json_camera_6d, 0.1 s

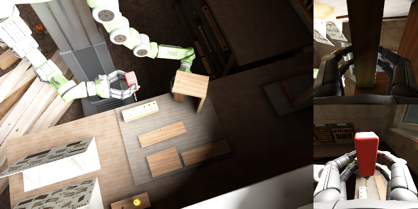R -113 -92 1049, 96 -16 23, 23 90 -37, 35, tips 19 -24 146, 18 26 146, -18 27 146, -18 -24 146. L 131 -72 1383, -22 91 -35, 97 19 -13, 53, tips 19 33 146, 18 -35 146, -18 -34 146, -18 34 146. Base. Camera 2208, -2 -38 -92
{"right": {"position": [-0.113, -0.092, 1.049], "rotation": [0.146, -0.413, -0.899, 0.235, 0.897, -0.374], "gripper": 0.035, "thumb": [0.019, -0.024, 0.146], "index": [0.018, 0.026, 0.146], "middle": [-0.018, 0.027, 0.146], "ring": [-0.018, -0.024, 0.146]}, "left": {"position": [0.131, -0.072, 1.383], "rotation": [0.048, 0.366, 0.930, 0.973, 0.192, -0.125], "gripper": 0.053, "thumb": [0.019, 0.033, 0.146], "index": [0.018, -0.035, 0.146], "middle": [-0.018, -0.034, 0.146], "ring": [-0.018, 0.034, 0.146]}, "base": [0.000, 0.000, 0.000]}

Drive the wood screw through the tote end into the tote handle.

{"right": {"position": [-0.056, -0.123, 1.039], "rotation": [0.135, -0.434, -0.891, 0.318, 0.871, -0.376], "gripper": 0.020, "thumb": [0.019, 0.015, 0.124], "index": [0.017, -0.026, 0.114], "middle": [-0.019, -0.026, 0.114], "ring": [-0.019, 0.026, 0.112]}, "left": {"position": [0.131, -0.072, 1.384], "rotation": [0.046, 0.362, 0.931, 0.973, 0.194, -0.123], "gripper": 0.038, "thumb": [0.019, -0.007, 0.128], "index": [0.018, 0.021, 0.115], "middle": [-0.018, 0.021, 0.116], "ring": [-0.018, -0.021, 0.116]}, "base": [0.000, 0.000, 0.000]}
